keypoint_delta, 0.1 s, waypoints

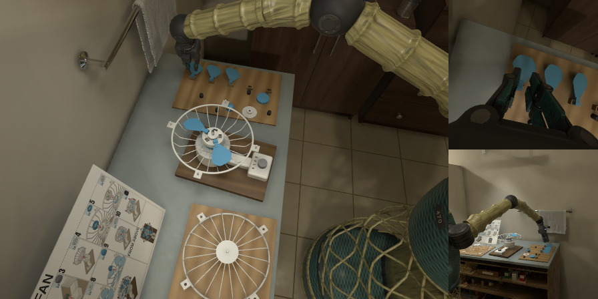R -93 857 894, 7 94 32, 98 -1 -18, 20. Base. Camera 939, 3 86 50, 100 -4 0

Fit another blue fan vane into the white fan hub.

R500533502 B500500500
